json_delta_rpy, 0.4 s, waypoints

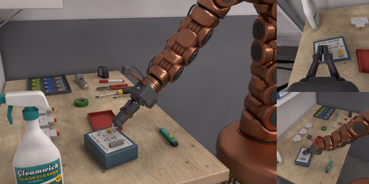R 451 351 116, 42 66 -62, 78 -62 -13, 4. Camera 118 972 472, 38 -86 -35, -91 -41 1

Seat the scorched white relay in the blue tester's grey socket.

{"arm": {"position": {"x": -9.8, "y": 22.0, "z": -22.0}, "rotation": {"roll": -3.6, "pitch": -6.9, "yaw": 6.4}, "grip": 0.01}}
